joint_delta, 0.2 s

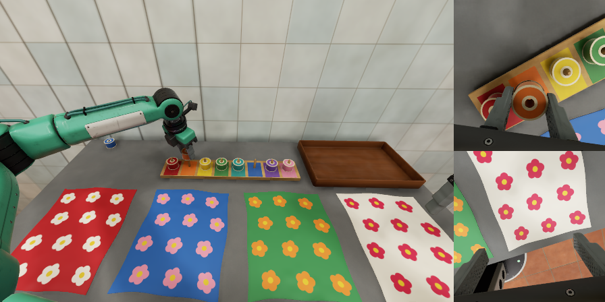R joints 140 76 -122 123 -72 98 -135, 426 -390 211, 0 0 -100, 0 -100 0, 110. L joints 88 51 -86 102 84 -83 21, 626 262 86, 18 -7 -98, -49 -87 -3, 41. Torso joints 523. Base. Head 11 39. Camera 138 17 525, 76 15 -63, 20 -98 0

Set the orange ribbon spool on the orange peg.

L493500498501493507501495 B500500500
